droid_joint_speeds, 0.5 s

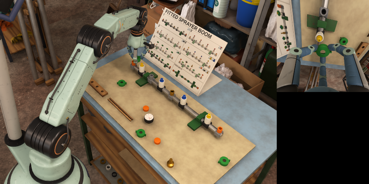R joints -23 44 58 -3 72 -137, 582 244 130, 0 1 -100, -94 33 0, 32, tips 0 -24 146, 21 12 146, -21 12 146. Torso joints 280. Base. Camera -195 -682 1104, 46 54 -71, 76 -65 0

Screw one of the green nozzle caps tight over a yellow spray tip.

[0.07, 0.04, -0.06, 0.01, 0.02, -0.70, 0.88, 0.000, -0.004, 0.002, 0.005, 0.002, 0.002, -0.004, 0.004, 0.002, 0.000, 0.000, 0.000, 0.000]
